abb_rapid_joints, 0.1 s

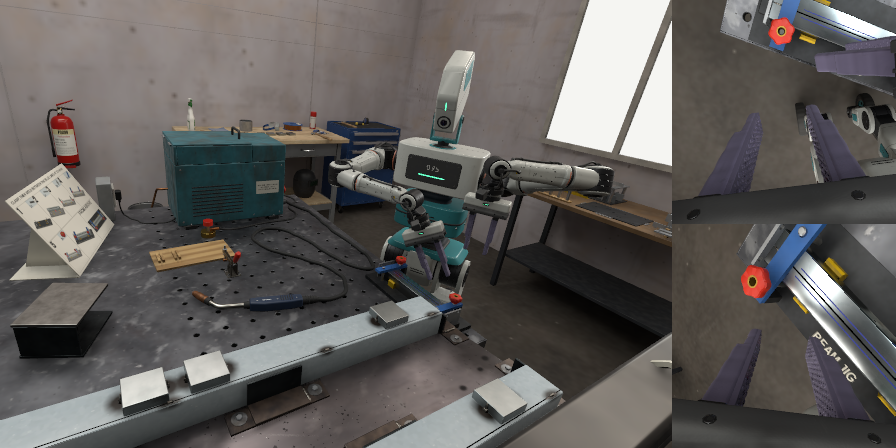R joints 85 9 -91 93 90 -58 76, 405 154 122, -2 51 -86, 10 -86 -51, 48. L joints 123 58 -107 123 110 -91 -118, 359 240 229, 0 1 -100, -1 -100 -1, 48. Torso joints 398. Base. Camera 1529 366 719, -81 -44 -39, -51 85 10
T_ROB_R: MoveAbsJ [85.0,9.4,-91.1,92.9,90.4,-58.4,76.0], vmax, fine, tool0;
T_ROB_R: g_MoveTo 48.4;
T_ROB_L: MoveAbsJ [123.3,58.4,-106.7,123.0,110.5,-91.4,-118.1], vmax, fine, tool0;
T_ROB_L: g_MoveTo 47.9;
Set_torso [397.7];
Set_base [0.0,0.0,0.0];

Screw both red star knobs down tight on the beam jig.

T_ROB_R: MoveAbsJ [86.9,10.0,-92.1,95.1,90.9,-60.4,61.8], vmax, fine, tool0;
T_ROB_L: MoveAbsJ [123.4,58.4,-106.6,123.0,110.5,-91.4,-118.1], vmax, fine, tool0;
